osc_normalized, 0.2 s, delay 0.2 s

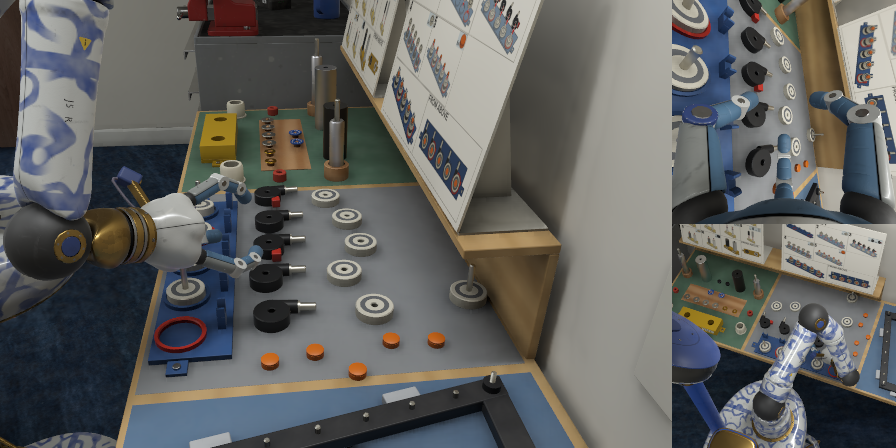R 450 -51 102, 65 67 -37, 75 -46 48, 65, tips 0 -41 146, 35 20 147, -35 20 146. Base. Camera 490 -719 479, 12 86 -49, 99 -13 1

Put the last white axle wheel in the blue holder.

[0.273, -0.070, -0.066, 0.010, -0.005, -0.060, 0.08, 0.000, 0.000, 0.000, 0.000, 0.000, 0.000, 0.000, 0.000, 0.000, 0.000, 0.000, 0.000]
